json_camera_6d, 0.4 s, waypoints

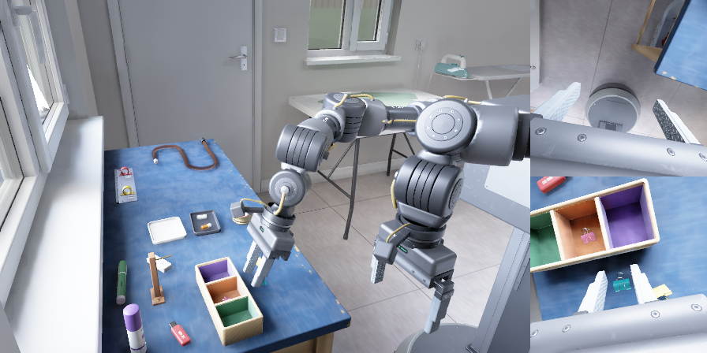R -24 205 773, -36 90 26, -41 -40 82, 37. L 226 200 605, -1 90 43, -44 -39 81, 110. Camera 545, 1 -90 -43
{"right": {"position": [-0.024, 0.205, 0.773], "rotation": [-0.842, -0.189, -0.506, -0.406, -0.397, 0.823], "gripper": 0.037}, "left": {"position": [0.226, 0.200, 0.605], "rotation": [-0.899, 0.178, -0.401, -0.438, -0.392, 0.809], "gripper": 0.110}}

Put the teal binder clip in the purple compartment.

{"right": {"position": [-0.024, 0.211, 0.776], "rotation": [-0.842, -0.188, -0.506, -0.406, -0.397, 0.823], "gripper": 0.037}, "left": {"position": [0.226, 0.200, 0.605], "rotation": [-0.899, 0.177, -0.400, -0.438, -0.392, 0.809], "gripper": 0.110}}
